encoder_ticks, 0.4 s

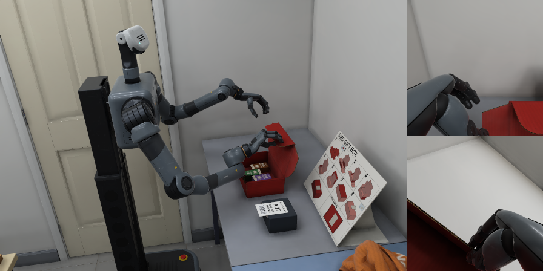R joints 21 24 -46 80 -98 -51 126, 645 -41 1014, 96 4 -27, 27 2 96, 1, tips 17 38 123, 24 55 126, 6 55 125, -13 54 122. L joints 12 33 -10 117 25 -63 60, 627 222 1044, 32 -51 -80, -92 -36 -13, 46, tips 17 -16 124, 26 -78 125, 6 -79 125, -15 -79 121. Torso joints 716. Base. Camera 256 -1492 1770, 4 90 -43, 99 -8 -8
2283,2320,1521,2963,936,1472,3478,1,17,38,123,24,55,126,6,55,125,-13,54,122,2184,2421,1939,3375,2336,1329,2730,46,17,-16,124,26,-78,125,6,-79,125,-15,-79,121,716,0,0,2048

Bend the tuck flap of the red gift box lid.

2260,2338,1531,3024,951,1482,3443,0,17,37,122,24,55,125,6,55,125,-13,55,122,2238,2445,2017,3169,2786,1394,2501,41,17,-18,124,26,-76,125,6,-78,124,-16,-77,121,716,0,0,2048
